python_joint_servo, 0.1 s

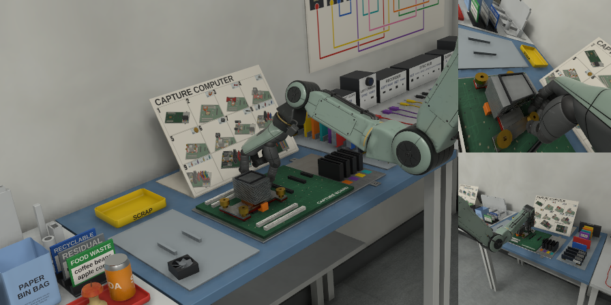R joints 0 24 83 20 -76 -33, 707 80 850, 0 0 -100, 84 54 0, 13, tips 19 41 147, 31 73 149, 7 73 148, -13 50 68. Torso joints 658. Base. Camera -389 1007 1493, 74 -56 -36, -63 -76 -11
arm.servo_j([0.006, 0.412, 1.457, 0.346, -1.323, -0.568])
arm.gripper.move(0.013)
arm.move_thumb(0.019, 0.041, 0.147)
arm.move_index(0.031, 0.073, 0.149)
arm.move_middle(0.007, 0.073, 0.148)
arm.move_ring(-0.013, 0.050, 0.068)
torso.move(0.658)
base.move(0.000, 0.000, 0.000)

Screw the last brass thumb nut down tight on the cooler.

arm.servo_j([-0.023, 0.386, 1.501, 0.248, -1.290, -0.395])
arm.gripper.move(0.000)
arm.move_thumb(0.023, 0.070, 0.136)
arm.move_index(0.028, 0.060, 0.144)
arm.move_middle(0.007, 0.061, 0.143)
arm.move_ring(-0.013, 0.052, 0.067)
